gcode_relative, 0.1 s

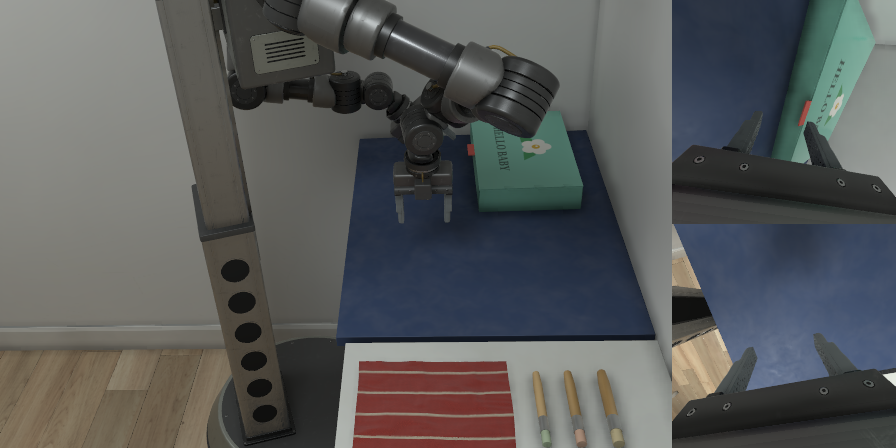R 271 -233 152, 3 10 -99, 95 -31 0, 80. L 433 141 82, 66 -21 -72, 69 -21 69, 59. Base. Camera -119 -1522 1093, 13 81 -57, 97 -22 -9

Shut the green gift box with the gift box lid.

T2 G91 G1 X-6.5 Y2.4 Z10.5 A0.7 B2.8 C0.0 S66.0
